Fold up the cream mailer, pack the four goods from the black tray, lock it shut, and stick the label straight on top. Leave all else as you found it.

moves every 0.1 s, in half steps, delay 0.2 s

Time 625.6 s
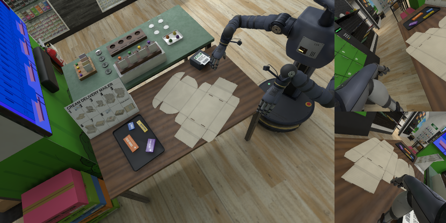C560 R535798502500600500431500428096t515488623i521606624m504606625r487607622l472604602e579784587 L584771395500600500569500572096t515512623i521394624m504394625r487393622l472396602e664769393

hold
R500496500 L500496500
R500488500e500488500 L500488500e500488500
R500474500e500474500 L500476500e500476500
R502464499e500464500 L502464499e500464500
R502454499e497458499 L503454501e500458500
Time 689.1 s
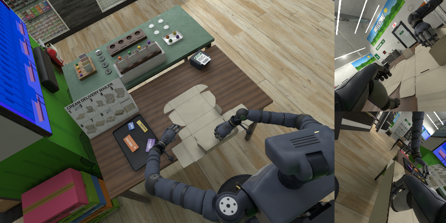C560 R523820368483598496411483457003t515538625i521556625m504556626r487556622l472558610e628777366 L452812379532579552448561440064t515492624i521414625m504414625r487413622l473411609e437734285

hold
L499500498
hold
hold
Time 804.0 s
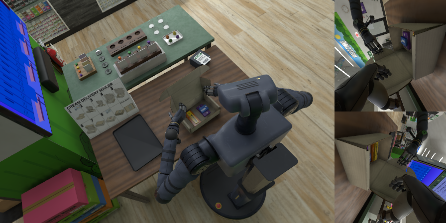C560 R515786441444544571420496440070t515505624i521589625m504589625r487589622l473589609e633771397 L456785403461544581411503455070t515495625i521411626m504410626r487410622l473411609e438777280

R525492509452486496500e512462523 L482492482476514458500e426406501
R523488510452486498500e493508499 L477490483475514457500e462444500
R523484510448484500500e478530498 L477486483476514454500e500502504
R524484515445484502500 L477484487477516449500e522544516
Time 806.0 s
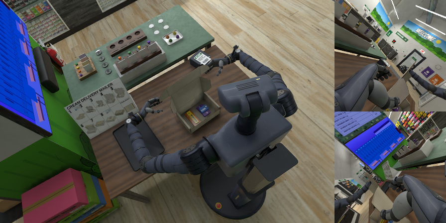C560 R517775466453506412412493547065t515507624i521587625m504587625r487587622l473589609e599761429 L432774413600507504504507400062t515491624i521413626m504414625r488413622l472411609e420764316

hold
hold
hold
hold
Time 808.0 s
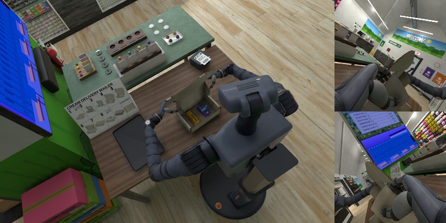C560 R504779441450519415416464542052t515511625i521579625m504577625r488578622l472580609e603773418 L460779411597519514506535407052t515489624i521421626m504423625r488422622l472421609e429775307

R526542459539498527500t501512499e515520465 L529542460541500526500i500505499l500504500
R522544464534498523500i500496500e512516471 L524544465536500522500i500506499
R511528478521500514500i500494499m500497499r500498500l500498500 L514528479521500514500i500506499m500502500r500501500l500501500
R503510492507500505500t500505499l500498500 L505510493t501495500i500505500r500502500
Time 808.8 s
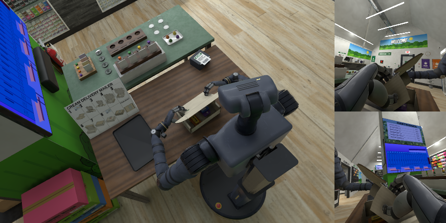C560 R511790430443536426430432522040t515519624i521575625m504574625r488571622l472573609e608780407 L468790400590536524492568427041t515481624i521425625m504426625r488428622l472428609e439783297

Rt500502500 Lt501499500
R502500499504496495500t500501500i500499500m500499500r500501500 L502502499498504505500i500501500
R510504497526476480500t500501500r500500499l500501500 L503504492492524531500t500499500m500500501
R518510495547454461500t501500500i500501500m500501500 L505510484483544559500t500501500i500499500m500499500r500499500l500499500
R519514497562454458500t500499500i500502500m500502500r500502500l500503500 L501514484485544571500t500502500i500498500m500498500r500497500l500497500
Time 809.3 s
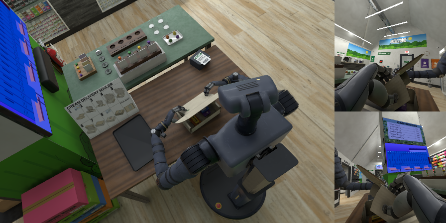C560 R512790430444537426429433520040t515519625i521575625m504574625r488571622l472571609e609779408 L468790400590538523490567427041t515482624i521426626m504426625r488429622l472429609e438782298

R518516495565462466500t500499500i500501500m500500499r500501500l500501500 L498516483494536573500t499500500i500499500m500500499r500499500l500499500
R516508492558470472500t500498500i500501500m500500499r500502500l500502500 L502508483494530566500t500501500i500499500m500500499r500499500l500499500
R511500492549478472500t500496500i500504500m500502500r500504500l500504500 L506498486491524557500t500504500i500496500m500497500r500496500l500496500
R509498491545480470500t500492500i500507500m500508500r500511501l501510500 L505498488489520553500t500507500i500493500m500492500r500489500l500487500
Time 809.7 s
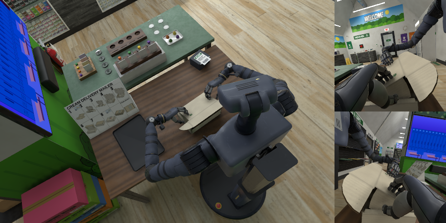C560 R517795429486581443414461466043t515518625i521576626m504577625r488572621l472573609e607766423 L467795395558581491436538433044t515483624i521424626m504424625r488427622l472427609e422768308

R510498488543482470500m500508500 L505498488490518550500m500492501
R519498476540486477500m500506500l500506500 L514496475494514544500m500494501
R531496464534490482500l499504500e524474508 L523494458497510538500
R539492454521494489500 L526492446498506526500m501500500
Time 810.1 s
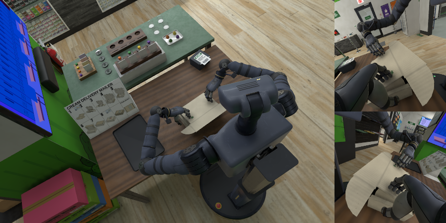C560 R520796428509595470415491447056t515512625i521582626m504584625r488582622l473582609e606761427 L467795392524595479419508442056t515488624i521418626m504417625r488418622l472416609e418762314

R544494454512498496500m500499501l500501500 L525494444502502512500m500501500l501500500
R545512456511500508500m500498500 L524512442513500507500m500502500
R542528460509502522500 L521528446525500500500e492486412
R529534469496502543500m500498500 L518534461536498479500
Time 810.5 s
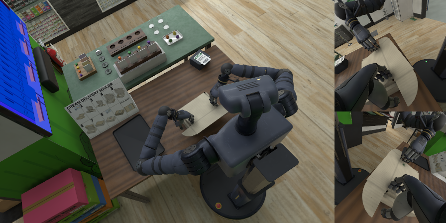C560 R528795420519597488418509443059t515510625i521583626m504586625r488583622l472586609e613756427 L471794382503597478417490446059t515490624i521417626m504415625r488416622l472414609e416759311

R514534484481504555500 L510532481543496462500m500501500
R504522498484504538500 L500522496530496471500
R498510505494502514500t500501500m500499500 Lt500499500
hold
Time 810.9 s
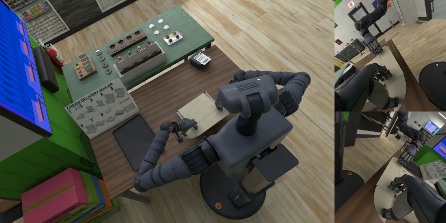C560 R534801413491599486418484445059t515510625i521583626m504584625r488583622l472586609e632754416 L476801374516599503418515445058t515490624i521417626m504417625r488416622l473414609e415756290

Lt500499500
hold
R501500497497500504500 L501502497504498495500
R503514494490500523500 L503514494518500479500
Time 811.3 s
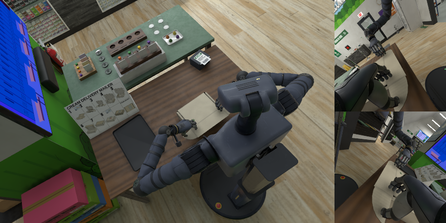C560 R533802414484597483418478447058t515511625i521583626m504583625r488583622l472586609e633754414 L475802375521597508419522445057t515489624i521417626m504417625r488416622l473414609e416755287

R509530491480502544500t500501499 L505530488533500464500
R510532493476502549500 L503532489536498461500
R504522495476502540500 L502522495526498464500t501500501
R499504498478502523500 L501504502512498471500
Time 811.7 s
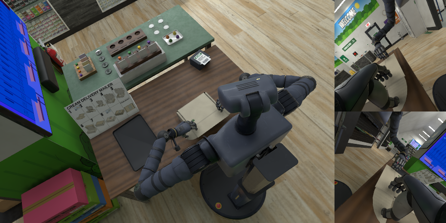C560 R533805413468592476424460449057t514511624i521583626m504583625r488583622l472586609e637756409 L476805374535592520424540449057t514489624i521417626m504417625r488416622l473414609e418756280

R494484501482502500500t501499501 L501482506493498483500
R492470502483500489500 L501470506483500489500t502499500
R494470501481500490500 L501468506484500486500
R496478502484500495500t501501500 L503478505491500487500
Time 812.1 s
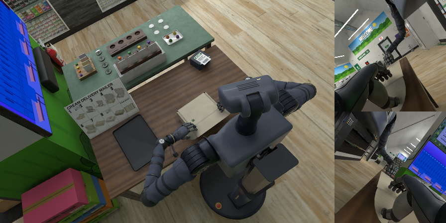C560 R533805412453580463431440459058t515510624i521583626m504583625r488583622l472586609e636762405 L477805374552581529435559452058t515490625i521417626m504417625r488416622l473414609e424761276

Rt501501500 L501490502496500493500
L500498500
Lt499500500
hold
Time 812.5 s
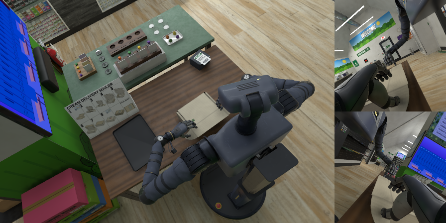C560 R532800412457578455428440465058t515511624i521583626m504583625r488583622l472586609e635761407 L477800375558578522440560447057t516489625i521417626m504417625r488416622l473414609e422760278

hold
R508490507518496475500t500501500 L491490496484506526500t499500499
R515478515533490451500 L480478492470510550500
R513460525520490451500 L471460497463508537500
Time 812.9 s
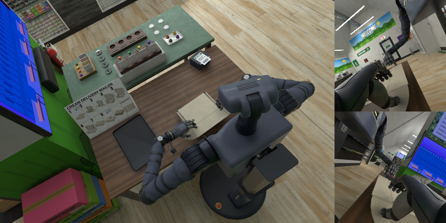C560 R532800412457578455428440465058t515511624i521583626m504583625r488583622l472586609e635761407 L477800375558578522440560447057t516489625i521417626m504417625r488416622l473414609e422760278

R509452525498494462500t499500500 L471452502463506515500
R506466515493496479500 L483466502477504503500
R503488505
hold
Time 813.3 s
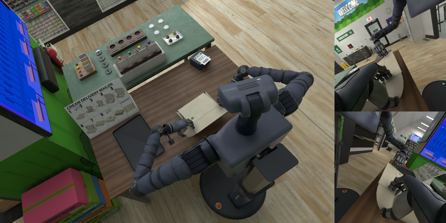C560 R536792417490592463416472453057t515511624i521583626m504583625r488583622l472586609e631752418 L471792373537593495424527440057t515489624i521417626m504417625r488416622l473414609e413750288

hold
hold
hold
R498500501
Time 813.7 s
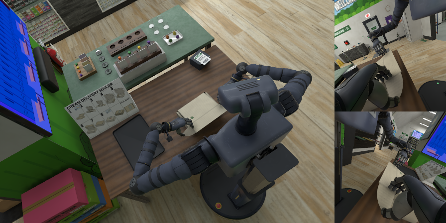C560 R537792417491592462416473453057t515511624i521583626m504583625r488583622l472586609e631752418 L471791373537593493424526440057t515489624i521417626m504417625r488416622l473414609e413750288

R497500499
hold
hold
hold
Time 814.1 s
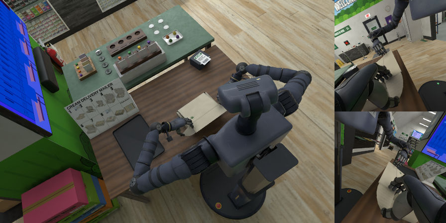C560 R536792417491592462416473453057t515511624i521583626m504583625r488583622l472586609e631752418 L471792373537592493424526440057t515489624i521417626m504417625r488416622l473414609e413750288

R498514492498504513500e514500488 L509516500511496492500
R496530484496506527500e524506474 L515532499524494485500
R502544483504506534500 L514546493531494490500
R507550487513504534500 L510552488535496497500
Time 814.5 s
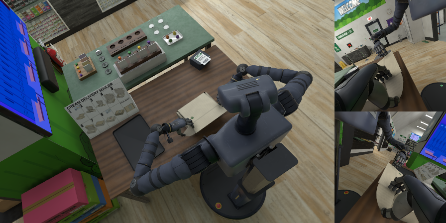C560 R535794416485591461417467455057t515511624i521583626m504583625r488583622l472586609e632752417 L472794373541591500427533441057t515489624i521417626m504417625r488416622l473414609e413751287

R507550492514504531500 L506552490534498500500t500500501
R503546494508502528500t501499500 L503546494530498498500
R500536496499500528500 L504536498526498489500
R499526498489500531500 L503526501523500479500
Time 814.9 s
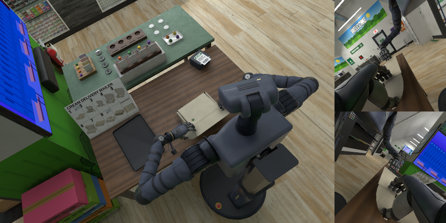C560 R536806414459586469427449454057t515511624i521583626m504583625r488583622l472586609e638757407 L474805372544586526430551450057t515489625i521417626m504417625r488416622l473414609e420756276

R499518498485500528500 L503518501521500475500e537544492
R495516496485500524500 L505516502517500477500e533540498
R493512495487500518500 L507514505511500483500
R493510495490500512500 L507510505507500487500
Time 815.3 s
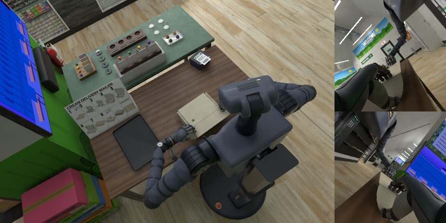C560 R535809413444574463438433459058t515510624i521583626m504584625r488583622l472586609e636764402 L475809373556574538439567459057t515489625i521417626m504416625r488416622l473414609e427763274

R494506497492500506500t501501500 L507506505504502491500t501500500i499500500
R494502497493498504500 L507502505500502491500
R490494494491498500500 L508494507495500491500m500501500
R488484490486500496500 L512486510493500490500t501497500i500502500
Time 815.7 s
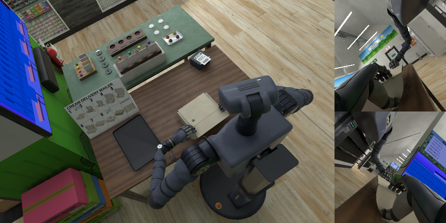C560 R534809412437566459444425464059t514509624i521583626m504583625r488583622l472586609e633769400 L476809373562567542445575463059t514490625i521417626m504417625r488416622l473414609e431768274

R486480491485500497500t501505500 L515480510492502489500t502491500i500504500m500502500
R486480491486498499500t502507500 L515478508493502486500t502486500i500505500
R485480490488498495500t502508500 L516480509492502489500t502484499m500502499
R484482491492500493500t502509500 L517482511490502494500t501496500i501497500m500499500
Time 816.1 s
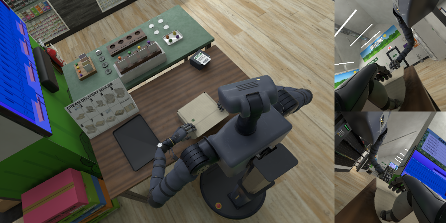C560 R532806411439564454443424470063t514505624i521583626m504583625r488583622l472586609e633769400 L477806375566565538450576458061t514494624i521420626m504418625r488416622l473414609e431769275

R490488494494500497500t502509500e498492510 L511486508m500498500
Rt502511500e499496507 Lt501498500i500496500
R495498496498498501500t501512500 Lt501495500
Rt501512500 Lt502494500
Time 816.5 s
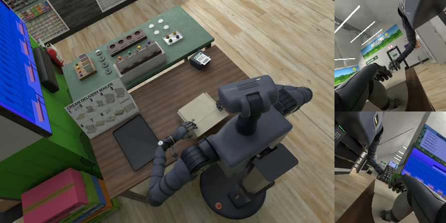C560 R531803410441564450440425474062t515506624i521583626m504583625r488583622l472586609e633767402 L479803376568565534452575454061t514493624i521418626m504418625r488416622l473414609e430768276

Rt501512500 Lt502493500
Rt501512500 L505500502t502492500
R494498492497500504500t501512500 L508500503501500497500t502491500
R491500491496500505500t501512500 L511500503502500495500t502490500
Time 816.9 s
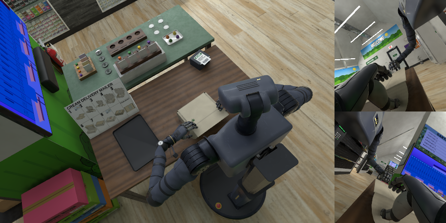C560 R531803411442564450439425474060t515508624i521583626m504583625r488583622l472586609e633767402 L479803376568565534452575454062t514494624i521417626m504417625r488416622l473414609e429768276

R488498490t501513500 L514498506
R485496490496498502500 L515498508t502488500
R485498490t501515499 L513498507500502496500t503486500
Rt501517499 L512500505t503484500
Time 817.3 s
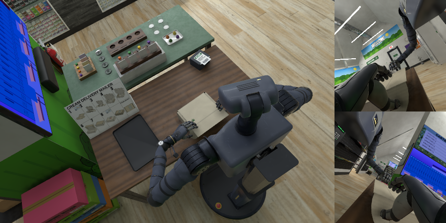C560 R530803410441564450440424474062t515507625i521583626m504583625r488583622l472586609e633767402 L480803376568564535453575454064t514496624i521417626m504417625r488416622l473414609e430768276

Rt501519499 Lt503482500
Lt503481500
Rt501520499 Lt503479500
Rt501521498 Lt504478500
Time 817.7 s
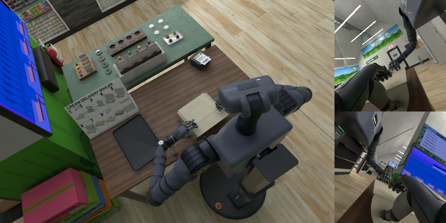C560 R530803410442564450439425474063t515506624i521583626m504583625r488583622l472586609e633767402 L480803377568564534453575453064t514496624i521417626m504417625r488416622l473414609e430768277

Rt501522498 Lt504477499
Rt501523498 Lt504477499
Rt502523498 Lt504476498
Rt502524498 Lt504475498
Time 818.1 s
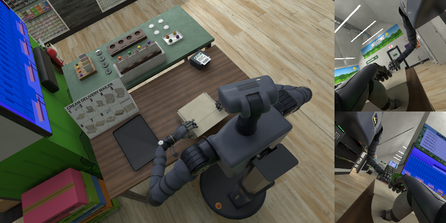C560 R530803410442564450439425474062t514507624i521583626m504583625r488583622l472586609e633767402 L480803377568565534453575453063t515495624i521417626m504417625r488416622l473414609e430768277

Lt504474498
Rt503525497 Lt503474497
Lt503473497
R499496498496498502500t504526497 L503494496501500497500
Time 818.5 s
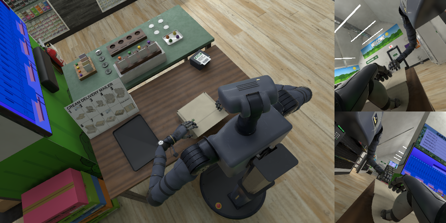C560 R530803410442564450439425474061t514507624i521583626m504583625r488583622l472586609e633767402 L480803377568565534453575453061t515494625i521417626m504417625r488416622l473414609e430768277

R512492510501496497500 L489492488499500503500t503473497e486480491
R519488515507494487500 L481488485492502511500
R523480517512494476500t501507499 L475480486482506518500t501493499
R520472521512492467500t499492502 L472472490474508523500t499508501
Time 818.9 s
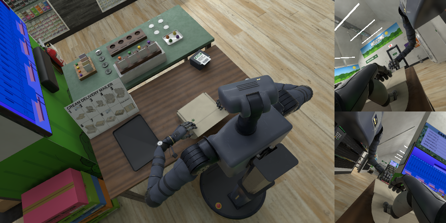C560 R532802412445567450437427472040t517529622i521583626m504583625r488583622l472586609e633766403 L478802375566567533451572452039t518471622i521417626m504417625r488416622l473414609e428766276

R516466521510492463500t498482503 L476466492470508525500t497519503
R508464519505494466500t498481502 L481464499471506518500t497519502
R500464513499494473500 L487464505473504510500t498513501
R499476507496496484500 L491476505484504504500
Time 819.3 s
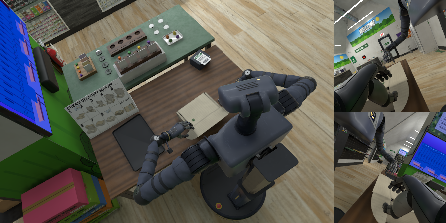C560 R537796416466582454423447463048t516520624i521583626m504583625r488583622l472586609e636756411 L472797372555582515437552443048t516480624i521417626m504417625r488416622l473414609e418753277

L496492502494502501500t500503500
Rt500499500
Rt500499500
hold
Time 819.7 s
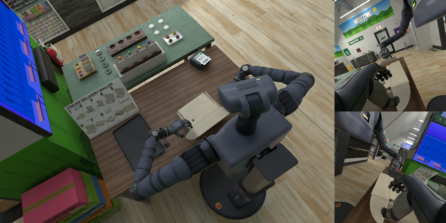C560 R537793418475584452419455462057t515511624i521583626m504583625r488583622l472586609e634753415 L470793372553585505435544439057t515489624i521417626m504417625r488416622l473414609e415750281

hold
R514502479514504504500t500499500i500501500m500501500r500501500l500501500
R530506455526508511500t500496500i500503500m500504500r500504500l500504500
R536508436530512518500e574418461
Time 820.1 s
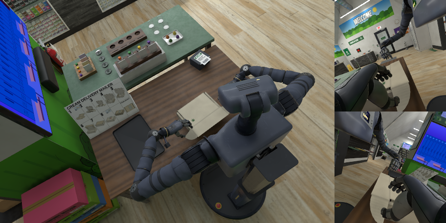C560 R537793417474584453419455462057t515511624i521583626m504583625r488583622l472586609e634753415 L470793372553585505435545439057t515489624i521417626m504417625r488416622l473414609e415750281

R533512426528518524500e569400464
R515522429516524530500t500496500i500504500m500504500r500504500l500502499
R488532439498528539500m500503500l500502499
R463538447488534542500t500496500i500504500m500503500r500503500l500503499e510586420
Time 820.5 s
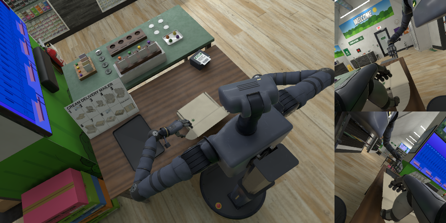C560 R543796402454586476423448463066t515507624i521587626m504587625r487588622l472590609e651735405 L471793372553585505435545439057t515489624i521417626m504417625r488416622l473414609e415750281

R444538450489540540500l500501500e498628377
R437532454493538533500l500501500e481630361
R442522463494532523500e468604370
R445510486496522514500e461578412
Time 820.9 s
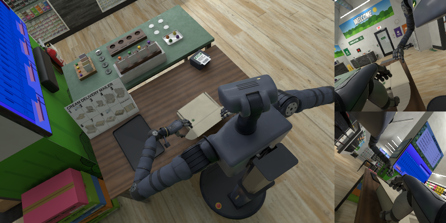C560 R533802393429568485433427486072t515503624i521591626m504590625r487591622l472592608e652751389 L470793373553585505435544439057t515489624i521417626m504417625r488416622l473414609e415750281

R443498516e458558472 L498500501
R452478530501502497500e473526526
R473452521501500493500e501484563
R489436510501498488500e518454586
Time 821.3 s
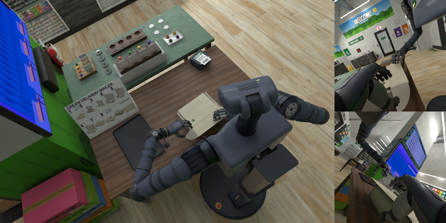C560 R520803392422562494438421496073t515503624i521591626m504590625r487591622l472593608e644770370 L470793372553585505435545439057t515489624i521417626m504417625r488416622l473414609e415750281

R491434505501498486500e517440602
R493446504502500490500e509444586
R497466504e505464547
R509486495e510486502
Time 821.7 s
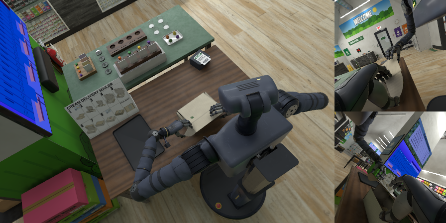C560 R517790394427569494432427494073t515503624i521591626m504590625r487591622l472593608e645762388 L470793372553585505435545439057t515489624i521417626m504417625r488416622l473414609e415749281

R527502483500496500500e520494465
R551510485502488495500t500503500i500499500m500499500r500499500l500499500
R569508498503478489500t500508500i499497500m500498500
R577504518504468482500t500502500i499500500m500499500r500497500l500498501
